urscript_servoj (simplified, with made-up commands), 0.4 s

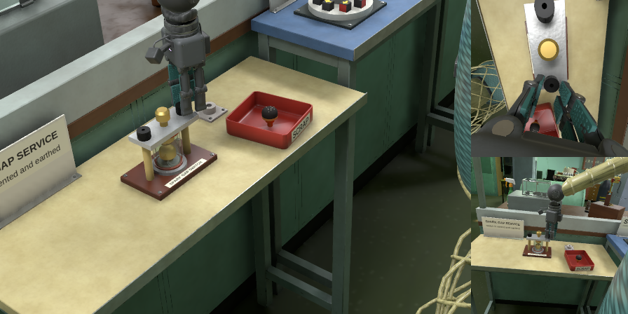R joints 115 18 55 103 109 60 19, 699 42 133, 1 1 -100, 81 -59 0, 30. Torso joints 678. Base. Camera 11 1174 918, 38 -72 -58, -90 -43 -6
servoj([2.0025, 0.3141, 0.9609, 1.7997, 1.9085, 1.0434, 0.3232])
rq_move(186)
set_torso([0.678])
set_base([0.000, 0.000, 0.0000])

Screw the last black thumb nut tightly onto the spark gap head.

servoj([1.9332, 0.3507, 1.0448, 1.7713, 1.8508, 1.1243, -0.4937])
